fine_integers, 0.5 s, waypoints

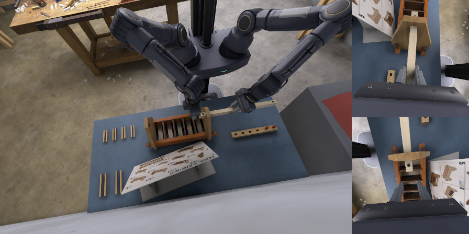R 448 -178 220, 0 0 -100, 100 -1 0, 38. L 450 22 177, -1 -50 -87, -100 0 1, 20. Base. Camera 794 -241 947, -43 -3 -90, 15 98 -10
44839,-17834,21983,22262,22121,-55,3783,44959,2155,17715,19222,-19258,5061,1961,0,0,0

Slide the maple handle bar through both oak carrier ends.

44842,-17874,21968,22300,22110,-41,3783,44907,-6426,17746,19232,-19263,5070,0,-1,1,1
